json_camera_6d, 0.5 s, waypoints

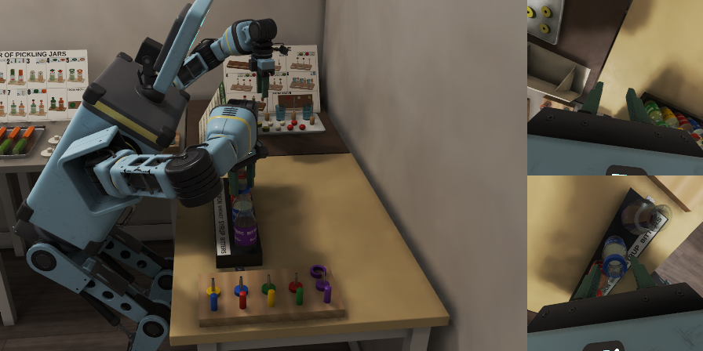R -56 30 1455, -1 89 46, -63 35 -70, 53. L -4 -286 1865, -1 89 45, 33 43 -84, 42. Base. Camera 861, 1 -89 -46
{"right": {"position": [-0.056, 0.030, 1.455], "rotation": [0.780, 0.295, -0.552, -0.626, 0.351, -0.696], "gripper": 0.053}, "left": {"position": [-0.004, -0.286, 1.865], "rotation": [0.943, -0.144, 0.299, 0.331, 0.429, -0.840], "gripper": 0.042}, "base": [0.000, 0.000, 0.000]}

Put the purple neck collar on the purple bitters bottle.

{"right": {"position": [-0.036, 0.004, 1.419], "rotation": [0.785, 0.290, -0.547, -0.619, 0.345, -0.706], "gripper": 0.053}, "left": {"position": [-0.005, -0.287, 1.865], "rotation": [0.943, -0.144, 0.298, 0.331, 0.429, -0.840], "gripper": 0.042}, "base": [0.000, 0.000, 0.000]}
